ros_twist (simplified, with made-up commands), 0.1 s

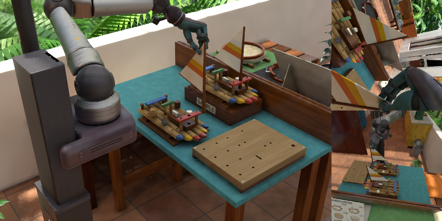R 547 77 390, 0 -55 -84, 100 -1 0, 0, tips 15 37 124, 24 51 125, 6 50 125, -10 43 56, -22 42 51. Base. Camera -421 -1022 986, 51 70 -50, 80 -60 -3

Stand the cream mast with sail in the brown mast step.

twist: {linear: {x: -0.072, y: 0.103, z: -0.023}, angular: {x: 0.00, y: 0.00, z: 0.00}}
gripper: {position: 0.000}
thumb: {thumb_x: 0.000, thumb_y: 0.000, thumb_z: 0.000}
index: {index_x: 0.000, index_y: 0.000, index_z: 0.000}
middle: {middle_x: 0.000, middle_y: 0.000, middle_z: 0.000}
ring: {ring_x: 0.000, ring_y: 0.000, ring_z: 0.000}
little: {little_x: 0.000, little_y: 0.000, little_z: 0.000}
cmd_vel: {linear: {x: 0.000, y: 0.000}, angular: {z: 0.00}}
